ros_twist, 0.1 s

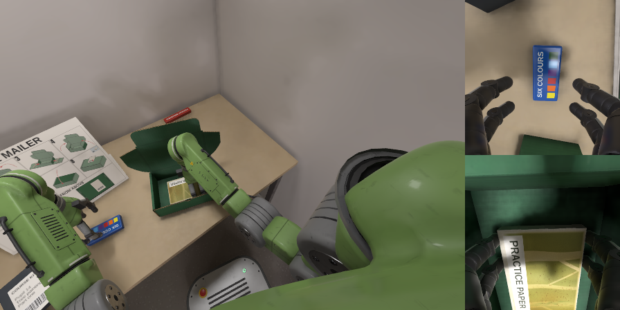R 482 -36 19, 0 0 -100, -100 9 0, 102, tips 18 -59 148, 18 59 148, -18 59 148, -18 -59 148. L 439 324 101, 0 0 -100, 99 13 0, 75, tips 18 46 146, 18 -46 147, -18 -46 147, -18 46 147. Base. Camera 100 -29 713, 54 -24 -81, -41 -91 0

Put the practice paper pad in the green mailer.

right_twist: {linear: {x: 0.000, y: 0.000, z: 0.000}, angular: {x: 0.00, y: 0.00, z: 0.00}}
right_gripper: {position: 0.109}
right_thumb: {thumb_x: 0.000, thumb_y: -0.015, thumb_z: 0.000}
right_index: {index_x: 0.000, index_y: 0.016, index_z: 0.001}
right_middle: {middle_x: 0.000, middle_y: 0.016, middle_z: 0.001}
right_ring: {ring_x: 0.000, ring_y: -0.016, ring_z: 0.001}
left_twist: {linear: {x: 0.000, y: 0.000, z: 0.000}, angular: {x: 0.00, y: 0.00, z: 0.00}}
left_gripper: {position: 0.075}
left_thumb: {thumb_x: 0.000, thumb_y: 0.000, thumb_z: 0.000}
left_index: {index_x: 0.000, index_y: 0.000, index_z: 0.000}
left_middle: {middle_x: 0.000, middle_y: 0.000, middle_z: 0.000}
left_ring: {ring_x: 0.000, ring_y: 0.000, ring_z: 0.000}
cmd_vel: {linear: {x: 0.000, y: 0.000}, angular: {z: 0.00}}
